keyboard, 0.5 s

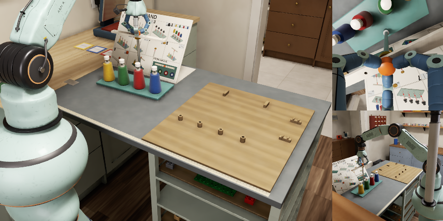R -137 473 1397, -2 100 1, -2 -1 100, 20, tips 0 -19 130, 14 8 131, -16 9 131. Base. Camera 707, -1 53 85, 100 2 0

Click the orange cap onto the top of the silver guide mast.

> r1 x15 thumb 0 -4 4 index 4 0 2 middle -4 4 4
